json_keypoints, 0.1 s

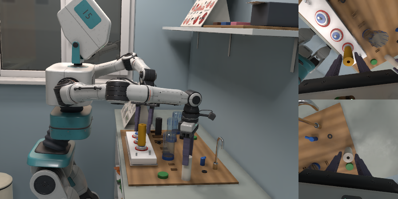R 555 -387 97, 0 0 -100, -43 -90 0, 52. L 386 -152 146, -8 -15 -98, 88 -47 0, 50. Base. Camera 252 -1618 619, 11 97 -22, 99 -10 5
{"right": {"points": [555.2, -387.6, 216.8, 570.7, -354.9, 96.9, 539.7, -419.6, 96.7]}, "left": {"points": [396.3, -133.8, 263.9, 417.1, -168.7, 145.7, 355.3, -135.7, 145.8]}, "base": [0.0, 0.0, 0.000]}

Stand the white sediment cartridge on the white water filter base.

{"right": {"points": [555.2, -387.5, 206.6, 571.0, -354.8, 86.8, 540.1, -419.5, 86.5]}, "left": {"points": [396.3, -133.7, 264.0, 417.0, -168.7, 145.8, 355.3, -135.8, 146.0]}, "base": [0.1, 0.1, 0.000]}
